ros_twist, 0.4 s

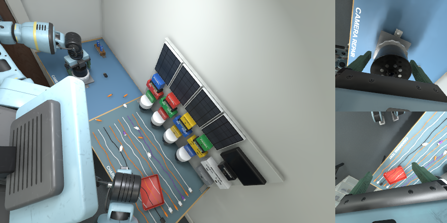R 430 -46 250, 0 0 -100, 0 100 0, 110. L 142 593 80, 0 1 -100, 69 72 1, 105. Base. Camera 385 -59 940, 29 45 -84, 95 -2 32

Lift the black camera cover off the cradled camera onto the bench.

right_twist: {linear: {x: 0.000, y: 0.000, z: 0.000}, angular: {x: 0.00, y: 0.00, z: 0.00}}
right_gripper: {position: 0.110}
left_twist: {linear: {x: 0.000, y: 0.000, z: 0.000}, angular: {x: 0.00, y: 0.00, z: 0.00}}
left_gripper: {position: 0.067}
cmd_vel: {linear: {x: 0.000, y: 0.000}, angular: {z: 0.000}}
